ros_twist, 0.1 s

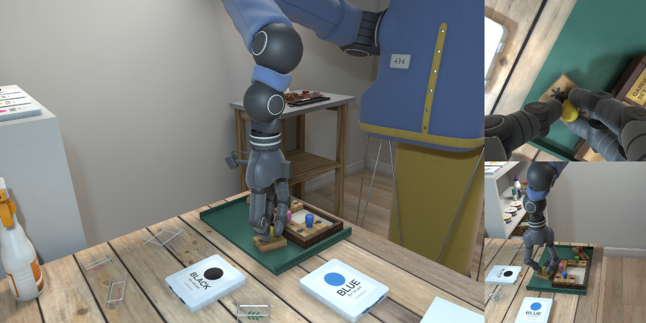R 806 10 51, 0 0 -100, -94 -34 0, 4, tips 0 -14 177, 15 13 179, -15 14 178. Camera 1267 474 441, -61 -71 -34, -74 67 -5

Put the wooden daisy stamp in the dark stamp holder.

twist: {linear: {x: -0.025, y: -0.003, z: 0.125}, angular: {x: 0.05, y: 0.01, z: -0.30}}
gripper: {position: 0.000}
thumb: {thumb_x: 0.000, thumb_y: 0.000, thumb_z: 0.000}
index: {index_x: 0.000, index_y: 0.000, index_z: 0.000}
middle: {middle_x: 0.000, middle_y: 0.000, middle_z: 0.000}
